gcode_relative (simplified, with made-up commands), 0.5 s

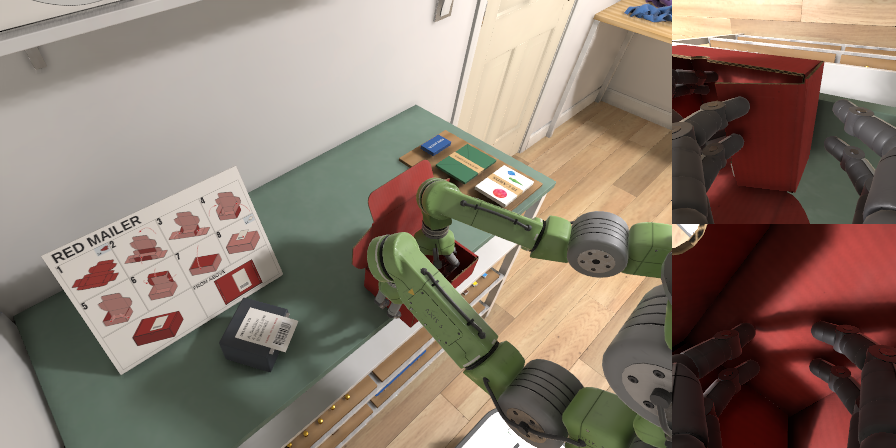R 507 -25 821, -4 -8 -100, 67 73 -9, 46, tips 19 -31 146, 18 31 146, -18 31 147, -18 -31 146. L 469 118 893, 12 -39 -92, -2 92 -39, 69, tips 18 48 147, 18 -37 146, -18 -45 147, -18 46 147. Base. Camera 149 587 1703, 52 -44 -73, -64 -77 0

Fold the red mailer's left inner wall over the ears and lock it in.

T1 G91 G1 X0.0 Y-0.3 Z0.0 A0.0 B0.0 C0.0 S67.4
T1 M100 (index) 0.0 0.9 0.0
T2 G91 G1 X0.2 Y-12.8 Z-26.4 A4.2 B1.2 C-0.3 S51.1
T2 M100 (thumb) 0.0 -7.4 0.0
T2 M100 (index) 0.0 8.7 -0.6
T2 M100 (middle) 0.0 7.1 0.0
T2 M100 (ring) 0.0 -7.1 0.0
